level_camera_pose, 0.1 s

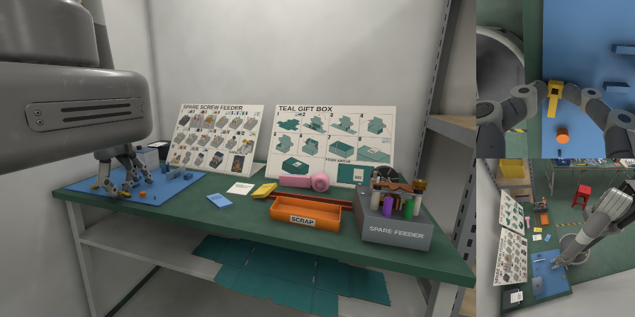R -376 299 718, 0 100 0, 35 0 93, 14, tips 0 -21 176, 30 100 174, 0 17 178, -30 100 174. Base. Camera 1130, 0 27 96, 100 1 0
R406575430500600500535500593014t500500500i500500500m500500500r500500500 B500500500

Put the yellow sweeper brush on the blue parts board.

R406575430500600500535500594020t500496500m500503500
